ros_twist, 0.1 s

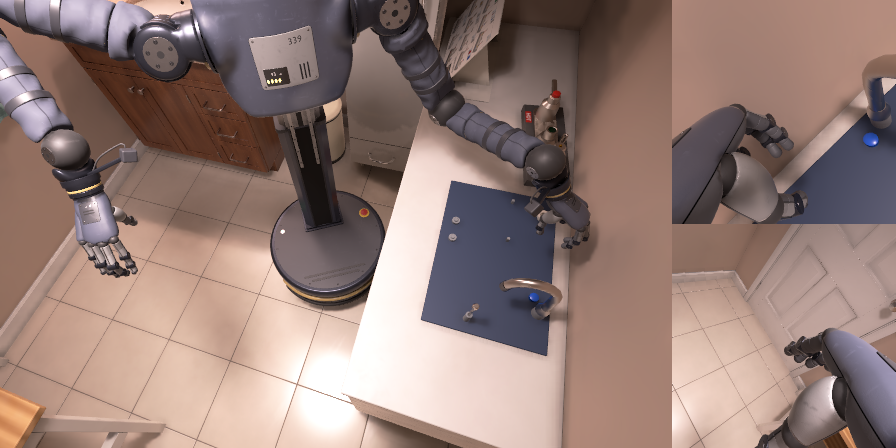R 351 -409 323, 0 0 -100, 100 0 0, 96, tips 15 -12 123, 21 106 124, 4 106 125, -13 107 122, -28 104 102. L 492 530 161, 3 -3 -100, -70 -71 0, 44, tips 15 -17 125, 24 -76 126, 6 -76 125, -10 -40 66, -22 -39 60. Base. Camera 800 0 1011, -49 3 -87, 21 97 -8

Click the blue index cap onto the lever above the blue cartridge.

right_twist: {linear: {x: 0.000, y: 0.000, z: 0.000}, angular: {x: 0.00, y: 0.00, z: 0.00}}
right_gripper: {position: 0.096}
right_thumb: {thumb_x: 0.000, thumb_y: 0.000, thumb_z: 0.000}
right_index: {index_x: 0.000, index_y: 0.000, index_z: 0.000}
right_middle: {middle_x: 0.000, middle_y: 0.000, middle_z: 0.000}
right_ring: {ring_x: 0.000, ring_y: 0.000, ring_z: 0.000}
right_little: {little_x: 0.000, little_y: 0.000, little_z: 0.000}
left_twist: {linear: {x: 0.123, y: -0.070, z: -0.101}, angular: {x: 0.00, y: 0.00, z: 0.00}}
left_gripper: {position: 0.044}
left_thumb: {thumb_x: 0.000, thumb_y: 0.000, thumb_z: 0.000}
left_index: {index_x: 0.000, index_y: 0.000, index_z: 0.000}
left_middle: {middle_x: 0.000, middle_y: 0.000, middle_z: 0.000}
left_ring: {ring_x: 0.000, ring_y: 0.000, ring_z: 0.000}
left_little: {little_x: 0.000, little_y: 0.000, little_z: 0.000}
cmd_vel: {linear: {x: 0.000, y: 0.000}, angular: {z: 0.00}}
